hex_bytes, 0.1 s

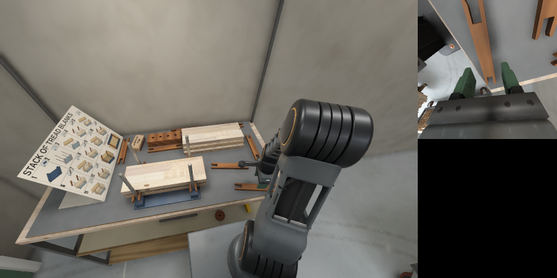R 235 643 364, -1 100 1, 4 -1 100, 52. Base. Head -12 46. Camera 727, 0 72 70, 100 0 0

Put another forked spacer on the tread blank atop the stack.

7FE80181F80080080072B800800800800800
